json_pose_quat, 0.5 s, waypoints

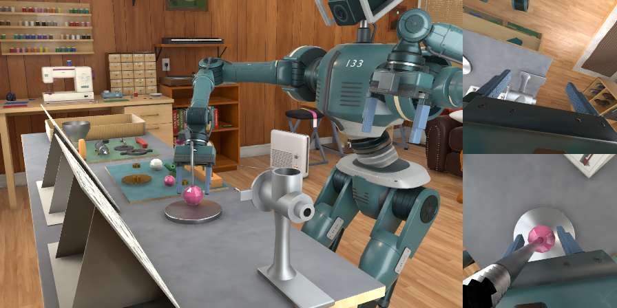R 511 -127 71, 27 39 -88, 82 -58 0, 66. L 289 329 289, 20 0 -98, 0 100 0, 110. Base. Camera 1013 922 467, -50 -83 -25, -86 51 0
{"right": {"position": [0.511, -0.127, 0.071], "rotation": [0.112, -0.860, -0.447, -0.218], "gripper": 0.066}, "left": {"position": [0.289, 0.329, 0.289], "rotation": [0.101, 0.001, 0.995, 0.000], "gripper": 0.110}, "base": [0.000, 0.000, 0.000]}

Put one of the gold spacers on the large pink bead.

{"right": {"position": [0.512, -0.127, 0.079], "rotation": [0.107, -0.861, -0.447, -0.216]}, "left": {"position": [0.289, 0.329, 0.288]}}
